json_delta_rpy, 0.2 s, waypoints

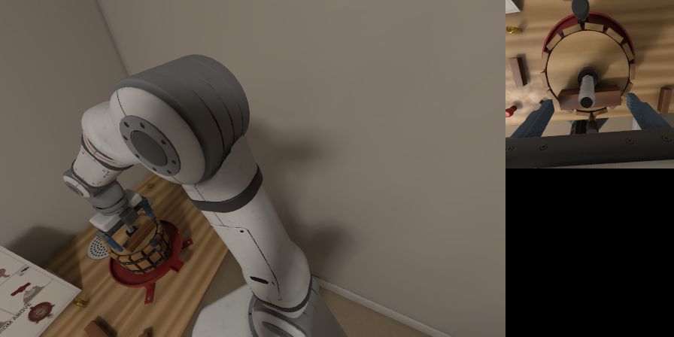R 413 287 246, 0 0 -100, 62 -78 0, 105. Base. Camera -3 112 765, 65 -34 -68, -46 -89 0

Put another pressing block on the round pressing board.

{"arm": {"position": {"x": -2.3, "y": 4.1, "z": 46.8}, "rotation": {"roll": 0.1, "pitch": -0.1, "yaw": 1.8}}}
